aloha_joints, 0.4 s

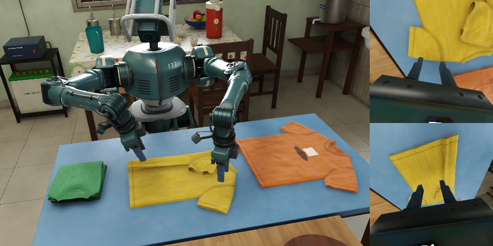R joints 106 32 -96 79 120 -88 -40, 506 -113 944, -13 29 -95, -99 4 15, 42. L joints 105 11 -112 45 -67 87 -92, 617 136 896, 0 1 -100, -84 54 1, 42. Torso joints 266. Base. Camera 1388 -120 1578, -84 15 -52, 20 98 -4
[1.826, 0.192, -1.956, 0.787, -1.171, 1.525, -1.611, 0.38, 1.843, 0.560, -1.680, 1.374, 2.093, -1.528, -0.696, 0.38, 0.266, 0.000, 0.000, 0.000]

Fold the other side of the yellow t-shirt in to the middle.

[1.826, 0.191, -1.956, 0.786, -1.170, 1.526, -1.611, 0.38, 1.987, 0.444, -1.844, 1.306, 2.051, -1.562, -0.738, 0.38, 0.265, 0.000, 0.000, 0.000]
